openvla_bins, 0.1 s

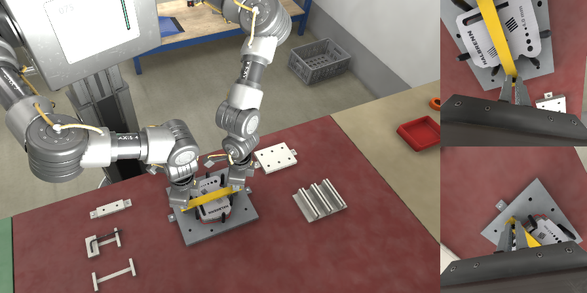R -103 164 939, -3 61 79, 14 -78 61, 9. L 49 116 981, -1 61 79, 14 -78 61, 9. Camera 911, 2 -61 -79

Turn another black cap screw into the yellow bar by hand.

128 128 128 128 128 128 1 128 128 128 128 128 128 0
